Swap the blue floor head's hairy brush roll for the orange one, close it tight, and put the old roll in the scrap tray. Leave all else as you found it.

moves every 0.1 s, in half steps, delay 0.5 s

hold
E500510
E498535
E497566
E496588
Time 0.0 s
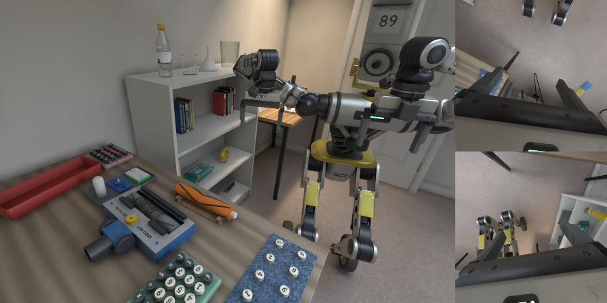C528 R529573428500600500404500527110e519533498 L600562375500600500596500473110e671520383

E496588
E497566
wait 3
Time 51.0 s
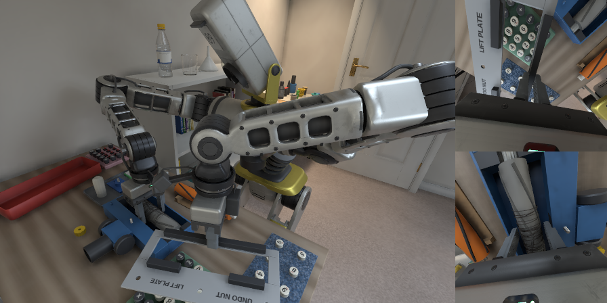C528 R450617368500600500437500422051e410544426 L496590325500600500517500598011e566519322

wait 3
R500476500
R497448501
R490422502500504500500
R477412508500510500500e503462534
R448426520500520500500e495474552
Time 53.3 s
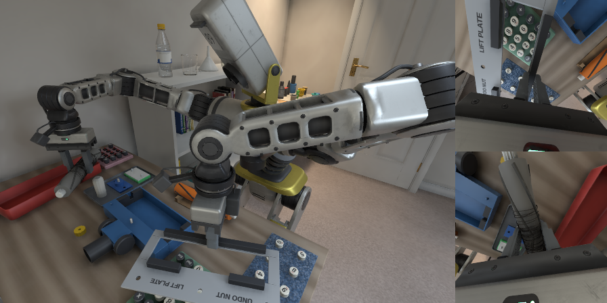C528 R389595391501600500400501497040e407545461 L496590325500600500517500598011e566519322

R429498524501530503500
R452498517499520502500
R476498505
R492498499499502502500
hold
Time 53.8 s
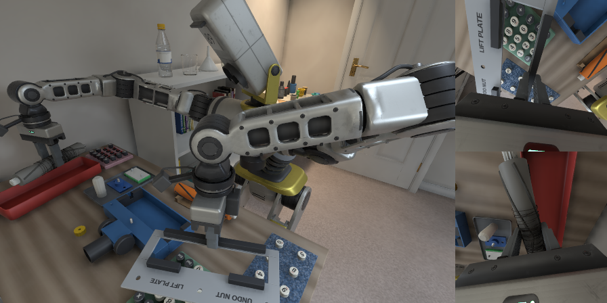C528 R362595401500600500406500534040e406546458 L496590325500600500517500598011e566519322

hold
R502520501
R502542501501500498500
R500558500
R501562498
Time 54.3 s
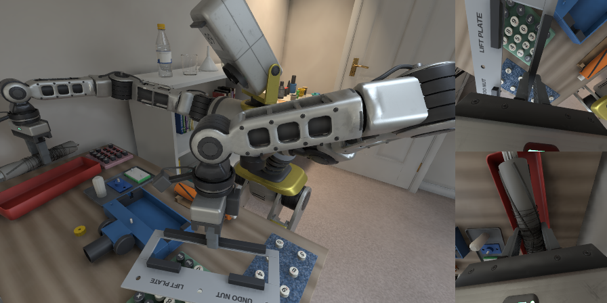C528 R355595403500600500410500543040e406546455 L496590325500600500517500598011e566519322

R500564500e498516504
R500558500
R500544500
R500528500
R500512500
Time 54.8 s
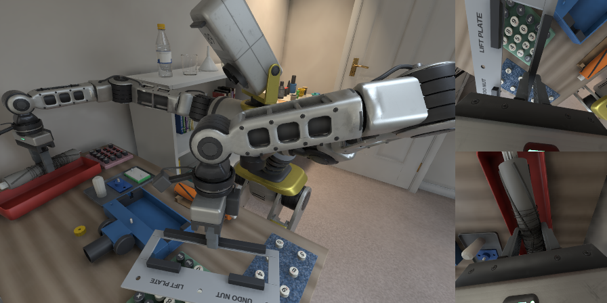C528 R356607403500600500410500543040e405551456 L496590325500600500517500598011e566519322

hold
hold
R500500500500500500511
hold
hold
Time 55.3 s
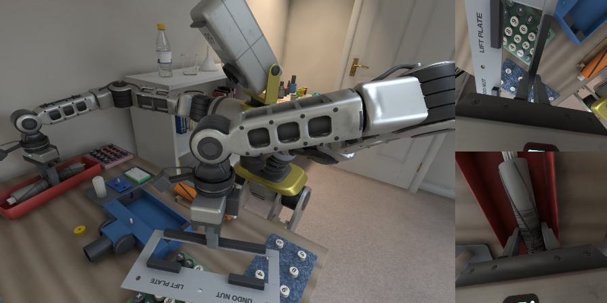C528 R356617403500600500409500542040e404554455 L496590325500600500517500598011e566519322

hold
hold
hold
R502470501
R504438500
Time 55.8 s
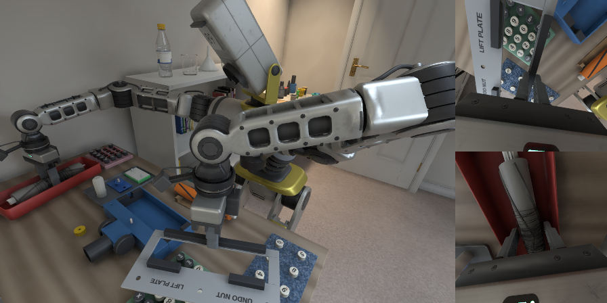C528 R356617403500600500409500542051e404554456 L496590325500600500517500598011e566519322

R514414497500496500500
R530410495501490498500
R561430489499480497500e510470528
R591458484499470497500
R605482481500466496500
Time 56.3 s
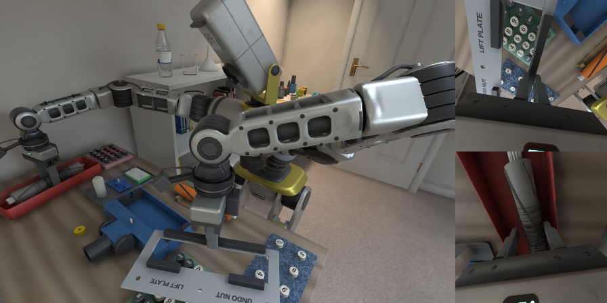C528 R356611403500600500409500542051e405552456 L496590325500600500517500598011e566519322

R610496481499464493500
R610500481499464493500
R612500482500464494500
R613502480500464494500e502492501
R613502480500464494500e501488492
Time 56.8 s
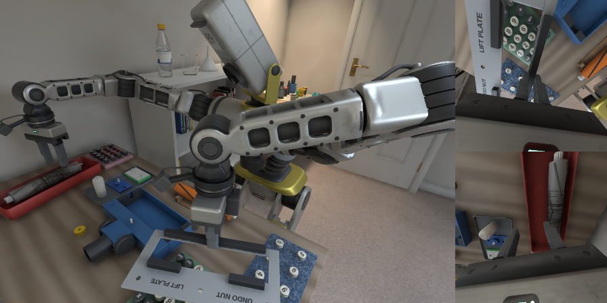C528 R374595400502600500403502523051e407546464 L496590325500600500517500598011e566519322

R613502480501464492500e499490482
R613502480501464492500e498488473
R613502480500464494500e499482465
R610500481502464494500e500476459
R610500481502464494500
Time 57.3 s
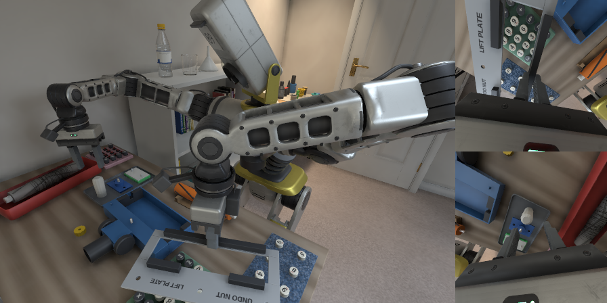C528 R404595395506600501401507489051e407546466 L496590325500600500517500598011e566519322

R610500481502464494500
R610502481503464493500
R610500481503466493500
R610500481502466494500e520472415
R609500483502464494500e529470410
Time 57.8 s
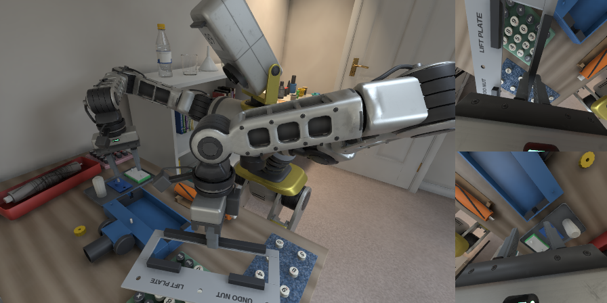C528 R434595389510599506411512457051e407540455 L496590325500600500517500598011e566519322

R605500483502466494500e536476409
R596500484504468495500
R575500486502476496500
R551500491501484498500
R526500496501492498500
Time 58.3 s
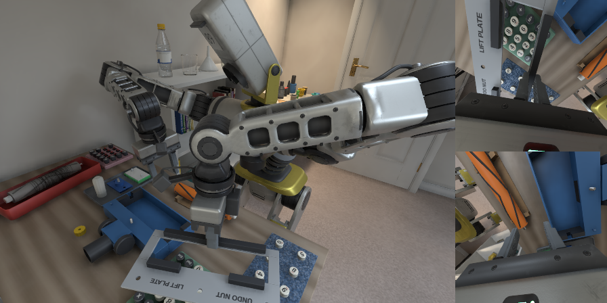C528 R464595385511599513430517430051e412533433 L496590325500600500517500598011e566519322

hold
hold
hold
R500500500
hold
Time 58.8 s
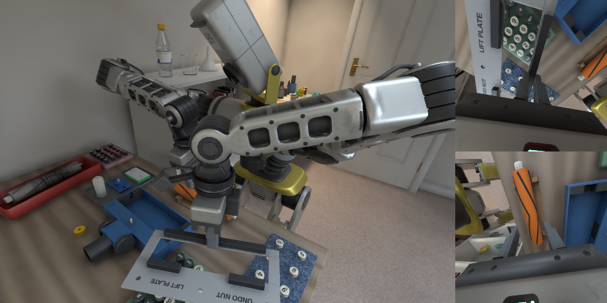C528 R482595382510598517446520418051e420531417 L496590325500600500517500598011e566519322

hold
R504526502
R507552503
R508570508e501522481
R509572510
R507560509
R506544507498500499500
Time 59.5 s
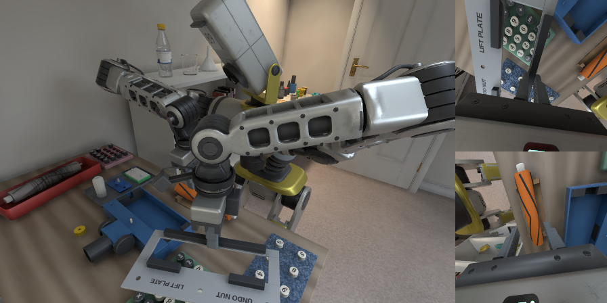C528 R482597382511598517446520418051e420532416 L496590325500600500517500598011e566519322

R504532506
R502524505
R501512503
hold
R500500500
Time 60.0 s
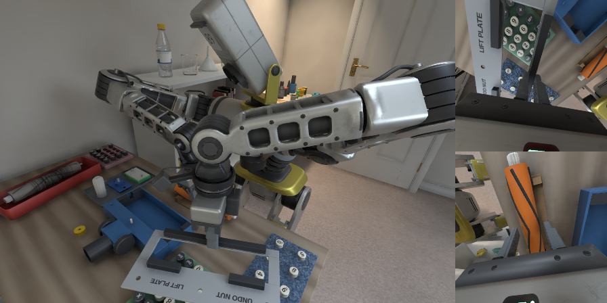C528 R484614384511598517446520418051e420538411 L496590325500600500517500598011e566519322

hold
R500500500500500500460
R500500500500500500460
R500500500500500500460
R500500500500500500490
R500500500500500500490
R500500500500500500490
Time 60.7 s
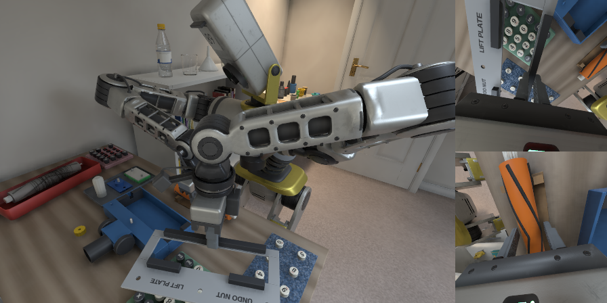C528 R484617384511598516446520418051e419540410 L496590325500600500517500598011e566519322

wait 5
R500478500
R498454499
R493428495499500502500e501462524
R484416491498502504500e499458532
R457428480494504504500e490470544
R428454465491506507500e480488548
R411478458488506508500e477502545
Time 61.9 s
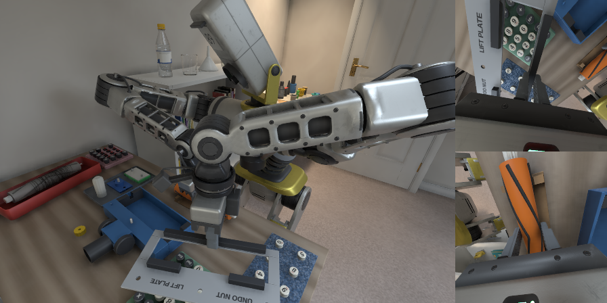C528 R484614384511598516446520418040e419538412 L496590325500600500517500598011e566519322

R408494455487506510500e479506539
R410504456487508510500e482510532
R417506461488508508500e485512524
R434504470491504507500
R457502480495502507500
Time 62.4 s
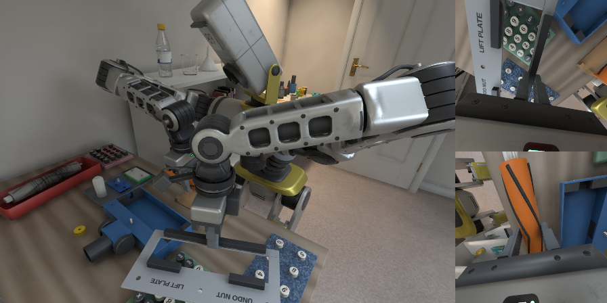C528 R473597379508599511443513419040e416532423 L496590325500600500517500598011e566519322

R479500489
hold
R500500500
hold
hold
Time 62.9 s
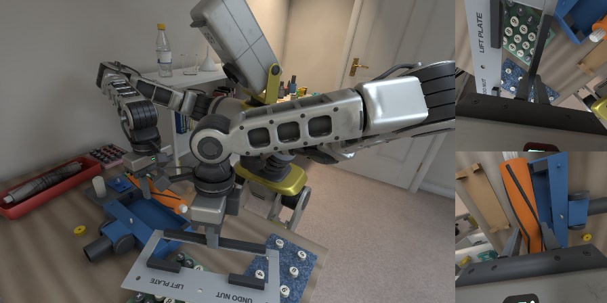C528 R451598369501600501438501422040e412535429 L496590325500600500517500598011e566519322

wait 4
R502520501498502499500
R502542501
R500556500
R500556500
R500542500
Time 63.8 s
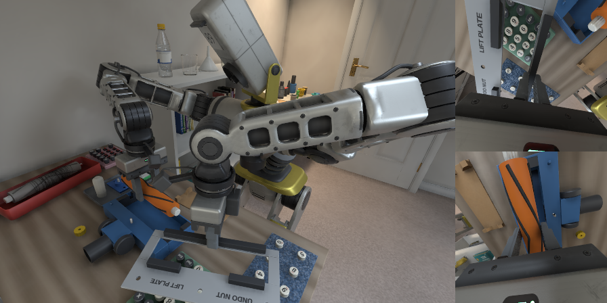C528 R450598368500600501438500422040e412535429 L496590325500600500517500598011e566519322

R500528500e500506496
R500520500
R500518500
R502518501
R500516500
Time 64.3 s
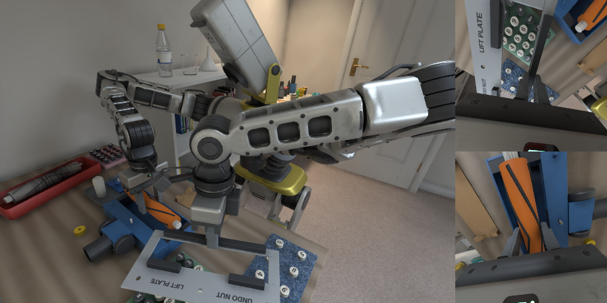C528 R450611368500600500437500422040e411541427 L496590325500600500517500598011e566519322

R500510500
hold
hold
hold
R500500500500500500511
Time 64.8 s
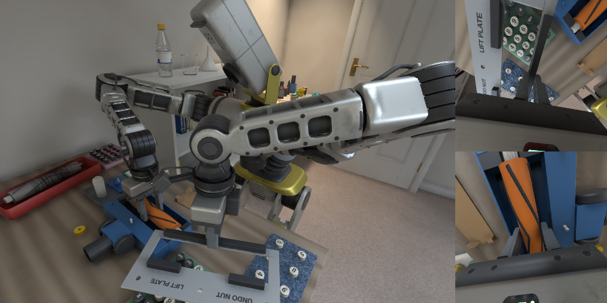C528 R450616368500600500437500422040e411543426 L496590325500600500517500598011e566519322

hold
hold
hold
hold
hold
R500470500
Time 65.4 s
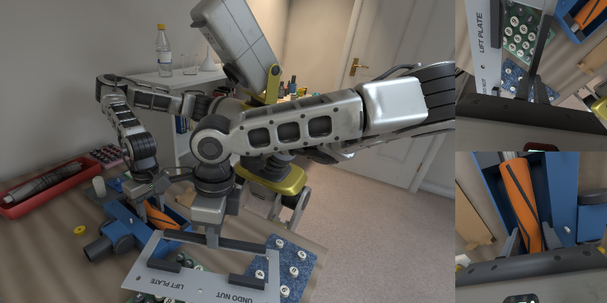C528 R450617368500600500437500422051e411543426 L496590325500600500517500598011e566519322

R498438499500498500500 L498500504
R484416496500486500500 L487502527500508500500
R467414491500472500500e503470523 L473504554500516500500
R443438485500450500500e500484522 L461506577498520499500
R424468479500432500500 L453508591500524500500
R414492477500424500500 L448510598500526500500
R412504476499422502500 L450508598500526500500e424488531
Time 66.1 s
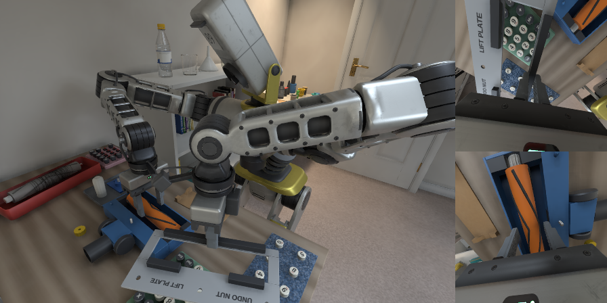C528 R449605368500600500441500420051e411539428 L495591327500600500520500598011e565518323

R412508476499420502500 L452508599500526500500e424490537
R415508475500420500500 L451508596502526501500e423496539
R419508477500424500500 L452510595502524501500
R424506479497430501500 L455508587500522500500
R440504483497444501500 L467506569500518500500
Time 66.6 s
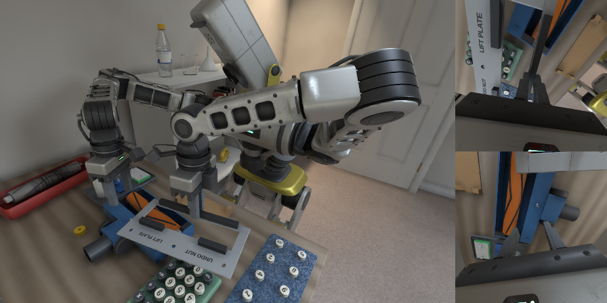C528 R427597362500600500504500400051e409541432 L481593354501600499543500590011e547515329

R460502487499462502500 L476504546500514500500
R481502494499480502500 L488502523
hold
R500500500
hold
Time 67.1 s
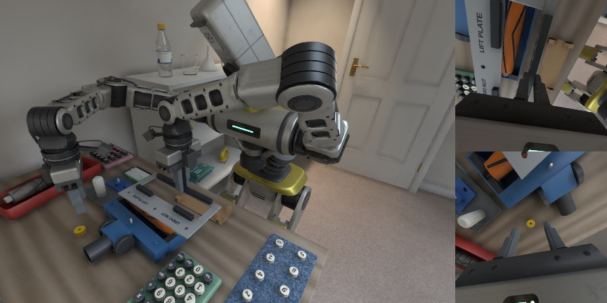C528 R407599356501600500560499420051e409546429 L470595376502600499561499579011e528516339

hold
hold
hold
hold
L476504494
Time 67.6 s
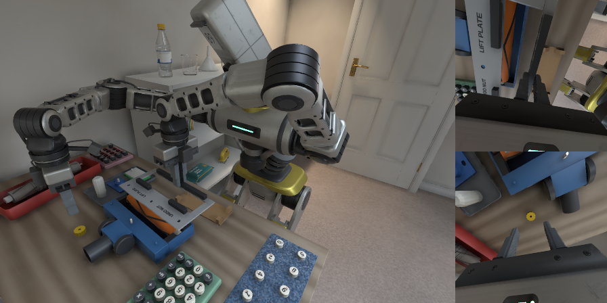C528 R406599356500600500565499424051e409547428 L469596378501600499562499578011e525516341

L453510489
L441518486
L443522487501500503500
L463532491
L484538496
L496532498
L497520501
L500516500
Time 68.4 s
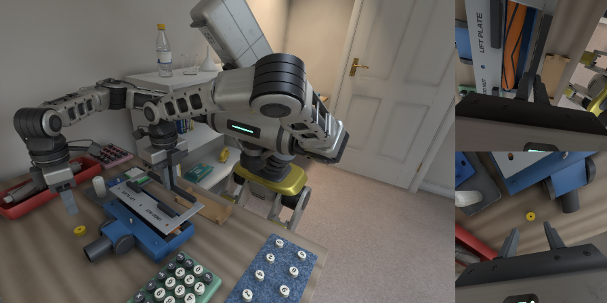C528 R406599356500600500565500424051e409547428 L459598376502600500562499578011e518522343

L500514500
L502512501
L502510501
L501508503
L501506503
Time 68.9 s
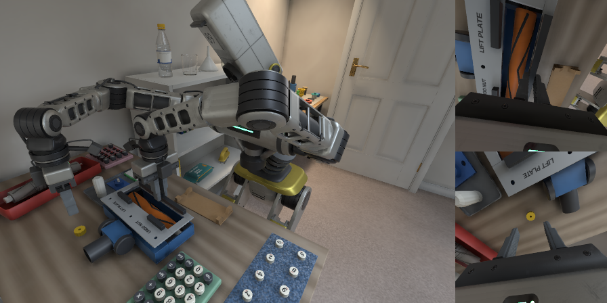C528 R406599356500600500565500424051e409547428 L456606375501600500562499578011e515526343

L501506503e500496506
Re503492499 L502506501
hold
L500502500
hold
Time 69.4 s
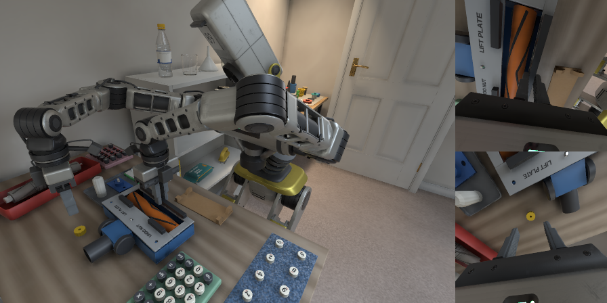C528 R406599356500600500565499424051e409547428 L456609375500600500562500578011e514527343

hold
hold
L500500500500500500511
hold
hold
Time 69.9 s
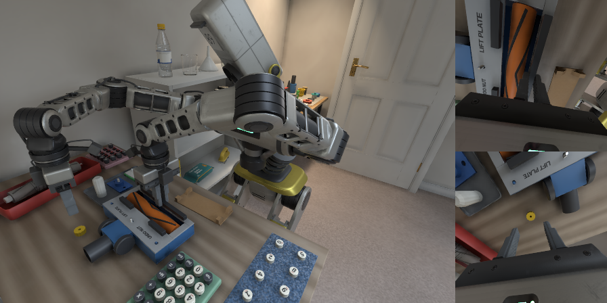C528 R406599356500600500565500424051e409546428 L456610375501600500562500578011e514527343

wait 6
R498526499500500500493 L502474501
R498552499 L509446499
R498570499 L530434491
R500572500 L555434484
R500560500 L574442479
R500544500 L585456479
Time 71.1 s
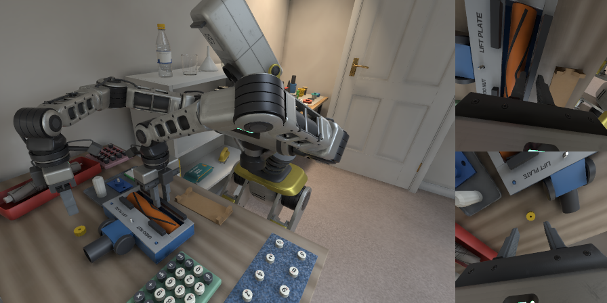C528 R406599356500600500565499424051e409547428 L456610375501600500562500578022e514526343

R500530500e500506496 L590464477
R500522500 L593468476
R500512500 L593468474e595478475
L593468474e600486479
L593468476e602494480
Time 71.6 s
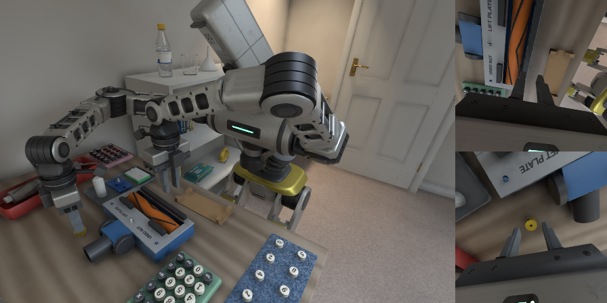C528 R405617356500600500565500424044e408555428 L471592371500600500562500578022e531516337

L591468475e603502482
L585470477e599508485
L578472479500502500500e593516489
L562478482e572516493
L541486489501500498500e549512497
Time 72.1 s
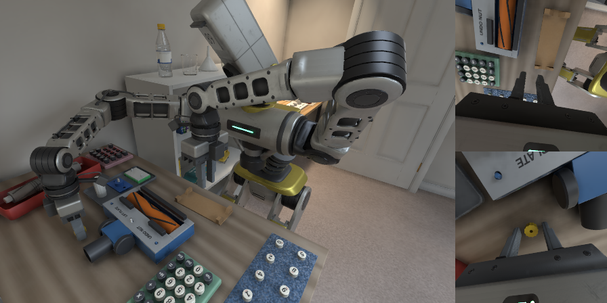C528 R405621356500600500565500424044e408555427 L494584365500600500562500578022e557511330

L521494496
hold
hold
hold
R500500500500500500460
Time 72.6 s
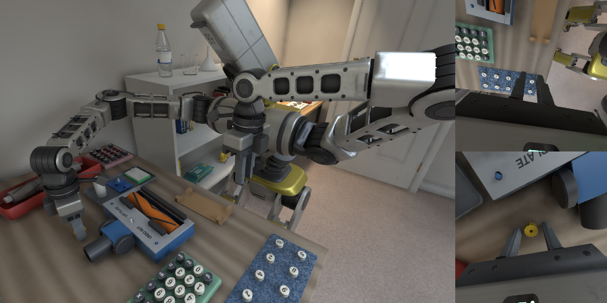C528 R405620356500600500565499424044e408555427 L514577359499600500563501578022e579515327

R500500500500500500460
R500500500500500500471
hold
hold
hold
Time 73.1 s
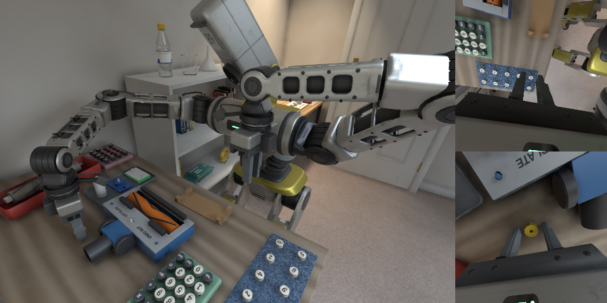C528 R405621356500600500565500424029e408555427 L516577359500600500563500578022e580515327

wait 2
R500474500
R502444501
R509422499500494500500
R519416501502486501500e507460499
R548430500502464501500e508464497
R577456502500444500500e506478496
R592482502500434500500e505488493
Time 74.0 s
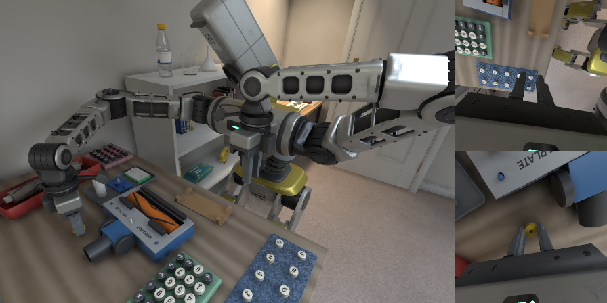C528 R406613356500600500565499424025e408553428 L516577359500600500563500578022e580515327

R594496503500432500500e505494487
R590502503500434500500e507496483
R584504503501438498500e509498480
R565502501501452498500
R543502501500468500500
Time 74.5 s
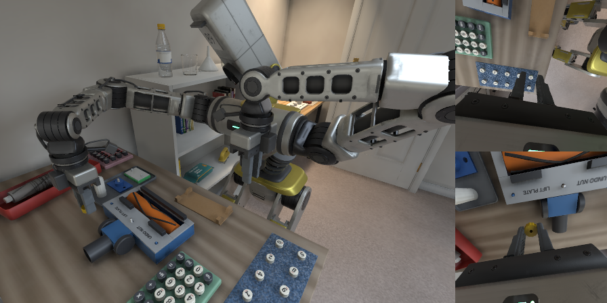C528 R421600356500600500589500454025e409546427 L516577359500600500563500578022e580515327

R522502500
R506500500501496498500
hold
hold
hold
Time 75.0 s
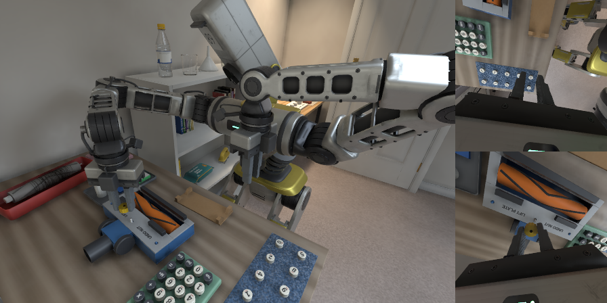C528 R440600357500600500600500502025e411545423 L516577359500600500563500578022e580515327

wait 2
R498518499
R498534499499500502500
R498534499
R498524499
R498518499
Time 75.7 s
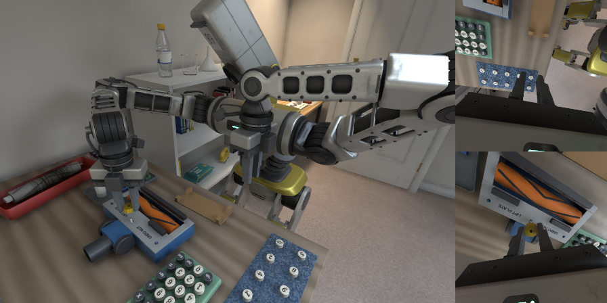C528 R441600357500600500600500504025e411545422 L516577359500600500563500578022e580515327

R500514500
R500512500
R500512500
hold
hold
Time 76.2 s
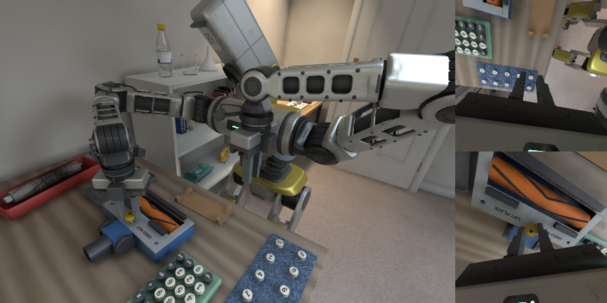C528 R440608357500600500600500504025e411549422 L516577359500600500563500578022e580515327

R500502500500522500500
R500502500500548500500e502490501
R500502500500576500500
R500502500500598500500
R500502500500608500500e502490501
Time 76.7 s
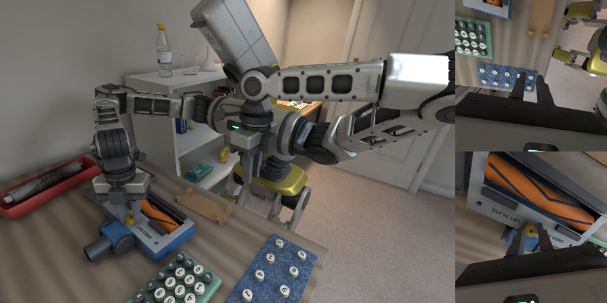C528 R440610357500600500600500504025e410550422 L516577359500600500563500578022e580515327

R500502500500610500500
R500502500500610500500
R500502500500608500500e503490497
R500502500502608501500
R500502500502608501500e505486498
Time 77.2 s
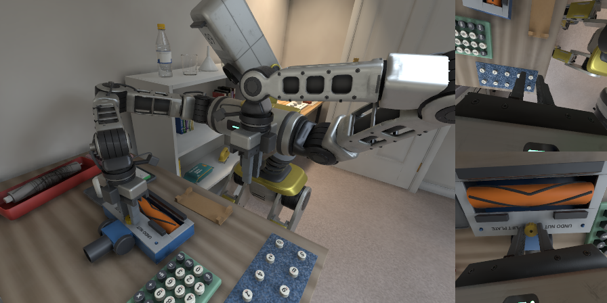C528 R440610357500600500577500436025e411548422 L516577359500600500563500578022e580515327

R500502500500610500500
R500502500500610500500e504486500
R500502500501608498500
R500502500501608498500
R500502500500610500500e505486498
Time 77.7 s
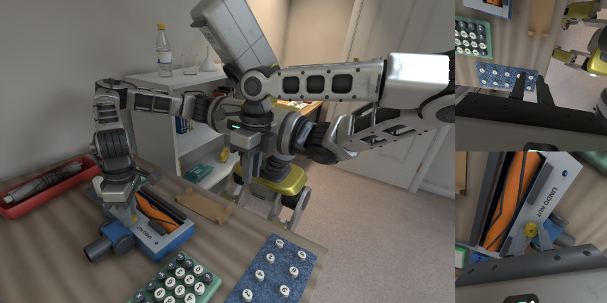C528 R440610357500600500486500401025e412545422 L516577359500600500563500578022e580515327

R500502500502610501500
R500502500501608498500e508482497
R500502500500608500500
R500502500500608500500
R500502500501608498500
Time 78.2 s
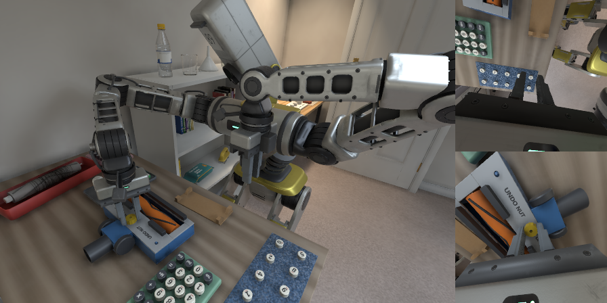C528 R440610357500600500405500470025e413542422 L516577359500600500563500578022e580515327

R500502500500608500500e508482497
R500502500500610500500
R500502500501610498500e510480498
R500502500500608500500
R500502500500608500500
